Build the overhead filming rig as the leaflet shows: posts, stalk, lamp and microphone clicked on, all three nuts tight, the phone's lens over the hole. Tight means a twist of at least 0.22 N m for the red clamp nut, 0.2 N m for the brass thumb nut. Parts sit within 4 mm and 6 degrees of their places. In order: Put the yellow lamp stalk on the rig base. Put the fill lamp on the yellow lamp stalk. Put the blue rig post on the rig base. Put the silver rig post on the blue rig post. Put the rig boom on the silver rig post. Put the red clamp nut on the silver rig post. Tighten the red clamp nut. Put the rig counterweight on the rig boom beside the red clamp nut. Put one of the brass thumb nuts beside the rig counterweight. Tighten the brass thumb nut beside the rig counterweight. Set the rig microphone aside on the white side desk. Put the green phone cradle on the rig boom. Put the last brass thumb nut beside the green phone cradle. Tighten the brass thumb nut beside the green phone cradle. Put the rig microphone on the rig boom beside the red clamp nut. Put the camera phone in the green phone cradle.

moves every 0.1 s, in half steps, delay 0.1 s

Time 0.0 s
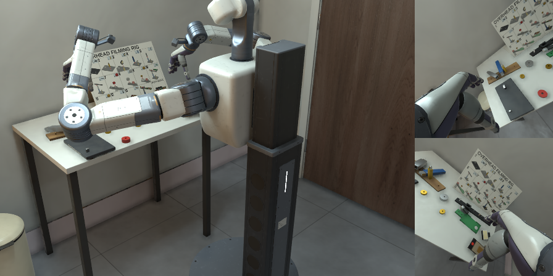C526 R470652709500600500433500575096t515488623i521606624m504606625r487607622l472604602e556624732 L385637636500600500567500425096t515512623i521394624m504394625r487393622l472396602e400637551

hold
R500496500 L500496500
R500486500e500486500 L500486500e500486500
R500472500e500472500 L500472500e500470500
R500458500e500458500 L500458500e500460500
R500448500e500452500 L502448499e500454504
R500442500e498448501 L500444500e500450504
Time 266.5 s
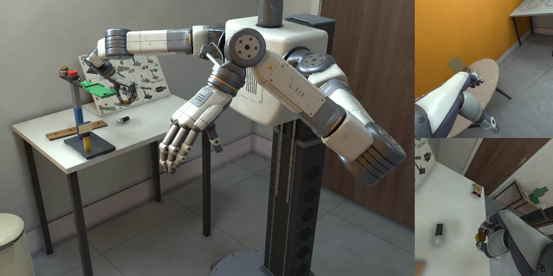C526 R411673690502600497595499530017t515529624i524563626m507562625r490542556l478542551e425596619 L489602434500600500585500553096t515512623i521394624m504394625r487393622l472396602e576603435

R456394433503482497500
R458396432501482497500
R457398430501480497500
R458398428501480497500
R457402424502480499500
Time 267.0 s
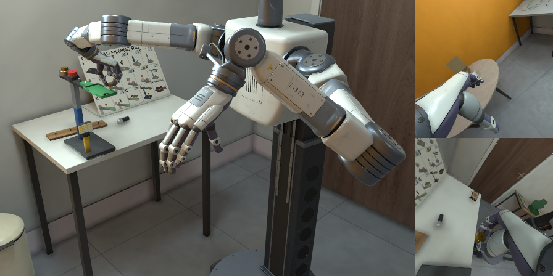C526 R400646673505600499589496546017t515529624i524563626m507562625r490542556l478542551e427580601 L489602434500600500585500553096t515512623i521394624m504394625r487393622l472396602e576603435

R455408419502478499500t504523492r500501500
R453420413502476499500
R449434408502476499500
R454464415502480499500
R462502433502484499500
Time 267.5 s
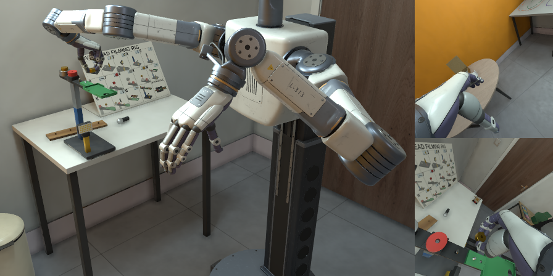C526 R389626652505600502578495562017t516529624i524563626m507561625r490543556l478542551e432571586 L489602434500600500585500553096t515512623i521394624m504394625r487393622l472396602e576603435

R478526459
R489526483500496500500
R497516497
R501508502
R501504502
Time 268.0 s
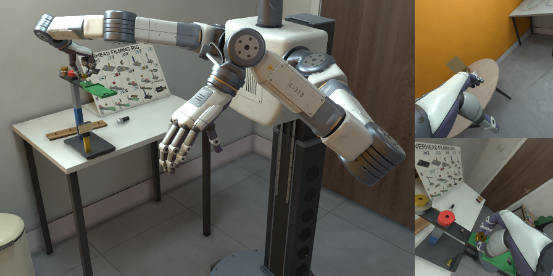C526 R384630645505600503574494567017t516529624i524563626m507561625r490543556l478542551e433573582 L489602434500600500585500553096t515512623i521394624m504394625r487393622l472396602e576603435

R500504500
R500504500
R500504500
hold
hold
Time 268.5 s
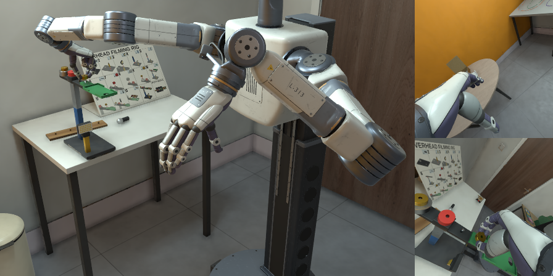C526 R384631645505600503574494566017t516529624i524563626m507561625r490543556l478542551e433574582 L489602434500600500585500553096t515512623i521394624m504394625r487393622l472396602e576603435

hold
R502500499501500502500
R502504499499500503500
R502508499
R502510499
R500510500t502522492i498486495
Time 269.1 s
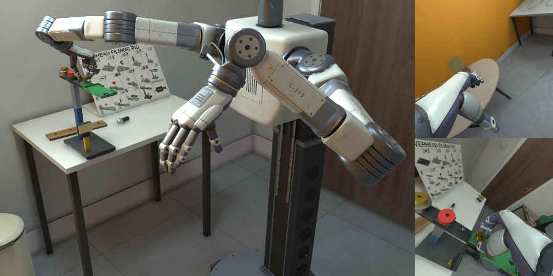C526 R385632645504600503575495567017t516529624i524563626m507561625r490543556l478542551e434574581 L489602434500600500585500553096t515512623i521394624m504394625r487393622l472396602e576603435

R500510500
R500508500
hold
hold
R501502502498508505500
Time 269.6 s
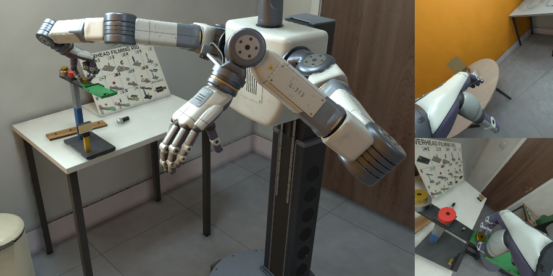C526 R385634645504600503575495566017t516529624i525562626m507561625r490543556l478542551e433575581 L489602434500600500585500553096t515512623i521394624m504394625r487393622l472396602e576603435

R501502504495520508500t502520494i497488496m499491496e496484518
R501502504496544508500t502519494
R499502503497562503500t502514496i498492497m499494497
R499502503500550500500t501505499i500497499m500498499
R499502503500526500500t500499500i501501500m501501500
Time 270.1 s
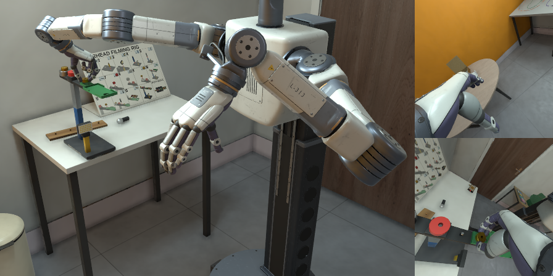C526 R385634645500600500592500540018t515529624i524562625m506561625r490543556l478542551e431574588 L489602434500600500585500553096t515512623i521394624m504394625r487393622l472396602e576603435

R500502500500510500500t501498499i501504500m501503500
R500502500498500501500t501496500i500506500m500505500
R501502502500460500500t501496500i499507500m500507500r500498503l501498504
R499502503500414500500i499504500m499505500r500497504l500499503
R499498498500386500500t500500501r500499505l501498506
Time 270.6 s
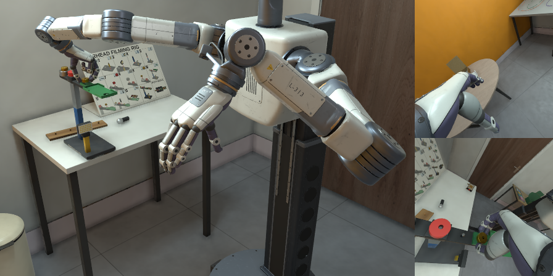C526 R385635646499600500587501549030t515524624i525569625m507568625r490542558l478541552e431574589 L489602435500600500585500553096t515512623i521394624m504394625r487393622l472396602e576603435

R501494497502380499500t500501500r500499503e560432420
R503496501504380500500l500500502e566388459
R501498504502378499500r500500502l500500502e566358505
R500500500502378499500r500500502e561358544
R497500497500376500500t500502500i499495500m500496500r500500504l501499503
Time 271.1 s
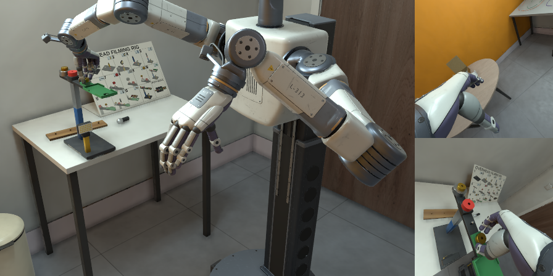C526 R385634646500600500504500600030t515524624i524569625m506569625r490541562l478540557e444555576 L489602434500600500585500553096t515512623i521394624m504394625r487393622l472396602e576603435

R499500496500378500500t499500500
R499500498501384502500i500495500m500496500
R499500496501428502500t500499500i500495500m500496500
Ri500495500m500496500
R499500496500500500500i500497500m500496500
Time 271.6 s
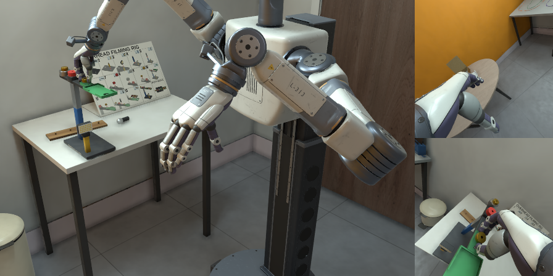C526 R385634646500600500428500570025t515524624i524563626m506564625r490540566l479539560e454530598 L490602435500600500585500553096t515512623i521394624m504394625r487393622l472396602e576603435

R500500496500514500500i500501500m500496500
R502498499500548500500t500501500i500498499m500501500
R503498501500582500500t500506499i499496499m500498499l500500499
R499500498500606500500t501512498i499492498m500495498r500500497l501500498
R499502496500614500500t501517496i498490497m500493497l501500497
